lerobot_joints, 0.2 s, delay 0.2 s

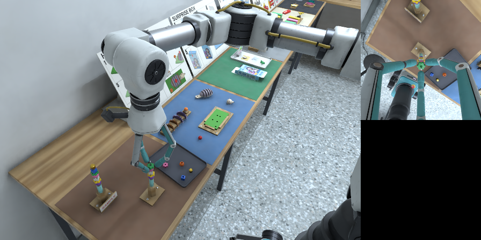R joints 95 10 -86 80 -91 94 -20, 525 105 148, 0 0 -100, 0 -100 0, 23, tips 0 -18 199, 16 9 200, -15 9 199. Torso joints 289. Camera 301 448 671, 29 -68 -67, -91 -42 4
{"j1.pos": 94.9, "j2.pos": 10.2, "j3.pos": -85.7, "j4.pos": 80.1, "j5.pos": -91.1, "j6.pos": 94.2, "j7.pos": -19.9, "grip.pos": 13, "thumb_x.pos": 0.0, "thumb_y.pos": -17.6, "thumb_z.pos": 199.5, "index_x.pos": 15.5, "index_y.pos": 8.6, "index_z.pos": 199.7, "middle_x.pos": -15.2, "middle_y.pos": 9.1, "middle_z.pos": 199.3, "t1.pos": 288.5}

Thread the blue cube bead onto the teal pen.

{"j1.pos": 98.5, "j2.pos": 11.8, "j3.pos": -83.3, "j4.pos": 82.6, "j5.pos": -88.1, "j6.pos": 97.8, "j7.pos": -24.0, "grip.pos": 13, "thumb_x.pos": 0.0, "thumb_y.pos": -16.8, "thumb_z.pos": 199.4, "index_x.pos": 15.8, "index_y.pos": 8.9, "index_z.pos": 199.8, "middle_x.pos": -14.8, "middle_y.pos": 9.1, "middle_z.pos": 199.6, "t1.pos": 288.6}
